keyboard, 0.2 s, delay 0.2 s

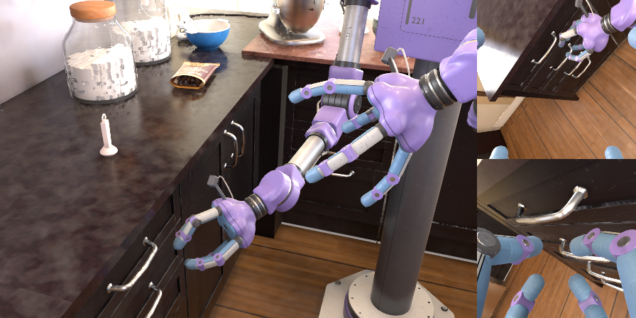R -118 770 882, -82 33 -47, 26 94 21, 50, tips 0 -35 179, 34 0 178, 0 35 179, -35 0 179. L 168 418 753, -69 67 27, 42 7 90, 195, tips 0 110 179, 110 0 179, 0 -110 179, -110 0 179. Camera 1555, 0 51 86, 100 0 0

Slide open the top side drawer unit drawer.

R> a1 r26 s6 i7 e1 l1
